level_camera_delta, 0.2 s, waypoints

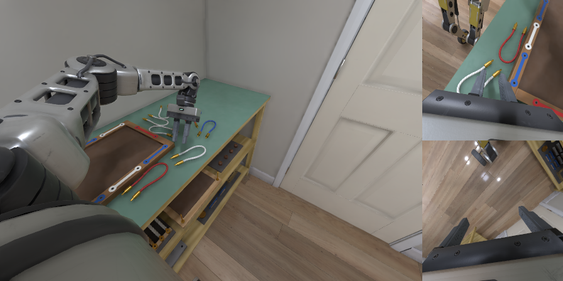R 388 245 -41, 0 100 0, -34 0 94, 110. L -115 379 438, -18 81 -56, -95 0 31, 29. Base. Head 35 41. Camera 1299, 0 66 75, 100 0 0

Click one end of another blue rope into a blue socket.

R500500501500500500500 L500500500500500500500 B554500501
